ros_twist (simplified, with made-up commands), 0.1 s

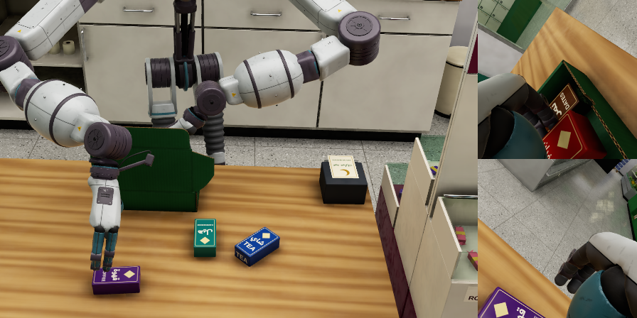R 820 -340 125, -3 -15 -99, 98 -19 0, 85, tips 22 5 154, 30 110 155, 6 111 155. L 494 -146 80, 33 -9 -94, 26 97 0, 53, tips 22 -21 153, 29 -94 154, 6 -95 155. Base. Camera 1943 -324 1152, -79 21 -58, 24 97 2

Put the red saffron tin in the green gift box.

right_twist: {linear: {x: 0.000, y: 0.000, z: 0.000}, angular: {x: 0.00, y: 0.00, z: 0.00}}
right_gripper: {position: 0.085}
right_thumb: {thumb_x: 0.000, thumb_y: 0.000, thumb_z: 0.000}
right_index: {index_x: 0.000, index_y: 0.000, index_z: 0.000}
right_middle: {middle_x: 0.000, middle_y: 0.000, middle_z: 0.000}
left_twist: {linear: {x: 0.004, y: 0.000, z: -0.086}, angular: {x: 0.00, y: 0.00, z: 0.00}}
left_gripper: {position: 0.038}
left_thumb: {thumb_x: 0.000, thumb_y: 0.000, thumb_z: 0.000}
left_index: {index_x: 0.000, index_y: 0.000, index_z: 0.000}
left_middle: {middle_x: 0.000, middle_y: 0.000, middle_z: 0.000}
cmd_vel: {linear: {x: 0.000, y: 0.000}, angular: {z: 0.00}}
